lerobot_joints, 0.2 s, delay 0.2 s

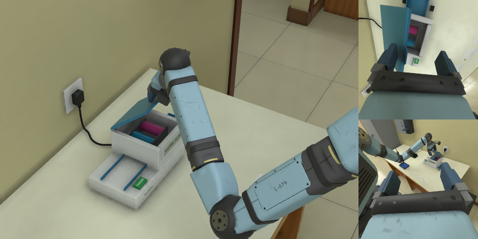R joints 35 23 -23 130 -87 62 -23, 428 -61 536, -1 100 -7, 100 1 4, 94. L joints 15 36 11 98 37 -100 132, 570 575 239, 32 0 -95, -65 -73 -22, 87. Torso joints 432. Camera -639 880 1217, 74 -20 -64, -26 -97 1
{"right_j1.pos": 34.7, "right_j2.pos": 23.2, "right_j3.pos": -22.9, "right_j4.pos": 130.1, "right_j5.pos": -86.6, "right_j6.pos": 62.0, "right_j7.pos": -23.0, "right_grip.pos": 100, "left_j1.pos": 15.3, "left_j2.pos": 36.2, "left_j3.pos": 11.1, "left_j4.pos": 98.1, "left_j5.pos": 36.9, "left_j6.pos": -99.8, "left_j7.pos": 132.4, "left_grip.pos": 93, "t1.pos": 431.8}

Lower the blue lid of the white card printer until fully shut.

{"right_j1.pos": 34.7, "right_j2.pos": 23.1, "right_j3.pos": -22.9, "right_j4.pos": 130.1, "right_j5.pos": -86.7, "right_j6.pos": 62.0, "right_j7.pos": -23.0, "right_grip.pos": 100, "left_j1.pos": 7.2, "left_j2.pos": 32.9, "left_j3.pos": 10.0, "left_j4.pos": 100.4, "left_j5.pos": 32.4, "left_j6.pos": -92.4, "left_j7.pos": 133.6, "left_grip.pos": 93, "t1.pos": 431.6}
